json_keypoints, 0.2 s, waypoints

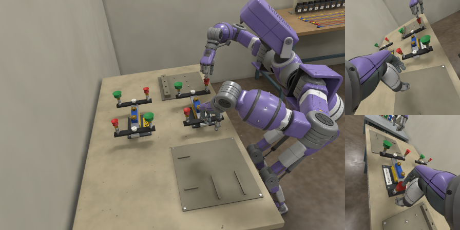R 400 -212 163, 2 1 -100, 64 77 2, 27, tips 16 18 124, 14 76 125, 6 44 74, -10 40 66. L 505 247 196, 0 0 -100, -38 93 0, 42, tips 15 -18 124, 24 -75 126, 6 -75 125, -10 -40 66. Base. Camera 707 982 825, -5 -80 -60, -99 13 -9
{"right": {"points": [397.6, -213.3, 283.0, 384.6, -229.8, 162.5, 414.9, -193.8, 163.5], "thumb": [15.5, 18.0, 124.3], "index": [14.5, 76.3, 125.2], "middle": [6.3, 43.8, 73.8], "ring": [-9.9, 40.1, 66.1]}, "left": {"points": [504.9, 247.0, 316.3, 493.6, 276.1, 196.4, 516.9, 218.9, 196.2], "thumb": [15.2, -18.4, 124.4], "index": [24.2, -75.3, 125.6], "middle": [6.2, -75.1, 125.3], "ring": [-9.9, -40.1, 65.7]}, "base": [0.0, 0.0, 0.000]}

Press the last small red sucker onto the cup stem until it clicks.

{"right": {"points": [399.7, -212.9, 270.6, 385.0, -230.7, 150.6, 414.9, -195.0, 150.6], "thumb": [15.6, 17.9, 124.3], "index": [14.6, 75.8, 125.6], "middle": [6.2, 43.9, 73.8], "ring": [-9.9, 40.1, 66.2]}, "left": {"points": [505.8, 246.4, 316.0, 494.5, 275.5, 196.1, 517.7, 218.4, 195.9], "thumb": [15.1, -18.6, 124.3], "index": [24.2, -75.2, 125.6], "middle": [6.1, -74.9, 125.4], "ring": [-9.9, -39.9, 65.7]}, "base": [-0.2, 0.1, 0.000]}
